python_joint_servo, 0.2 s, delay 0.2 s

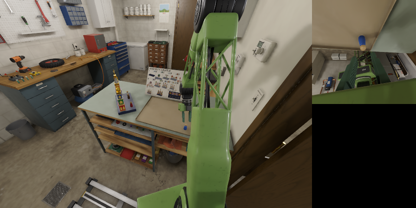R joints 20 31 128 -6 50 -6, 517 -186 85, -47 8 -88, -15 -99 -1, 36. Torso joints 637. Base. Head -14 38. Camera 24 172 691, 77 -20 -61, -25 -97 0
arm.servo_j([0.343, 0.535, 2.226, -0.113, 0.872, -0.102])
arm.gripper.move(0.036)
torso.move(0.637)
base.move(0.000, 0.000, 0.000)
head.move(-0.250, 0.661)

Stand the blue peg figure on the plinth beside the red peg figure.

arm.servo_j([0.342, 0.552, 2.235, -0.124, 0.846, -0.086])
head.move(-0.252, 0.660)
